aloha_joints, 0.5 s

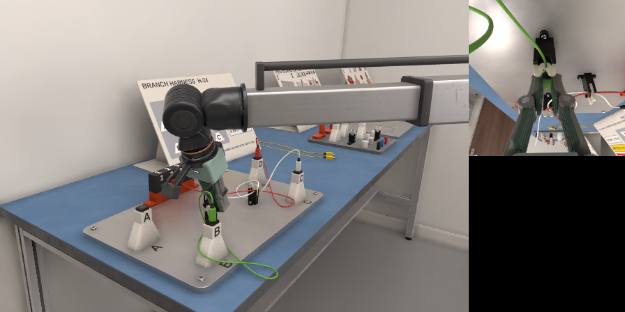R joints -39 87 269 276 -21 -104 127, 825 536 62, 0 -44 -90, 100 0 0, 10. Torso joints 679. Base. Camera 391 1114 383, 54 -79 -29, -82 -57 2
[-0.687, 1.518, 0.269, 0.276, -0.359, -1.808, 2.225, 0.10, 0.679, 0.000, 0.000, 0.000]

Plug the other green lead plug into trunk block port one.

[-0.678, 1.519, 0.265, 0.272, -0.362, -1.806, 2.216, 0.00, 0.679, 0.000, 0.000, 0.000]
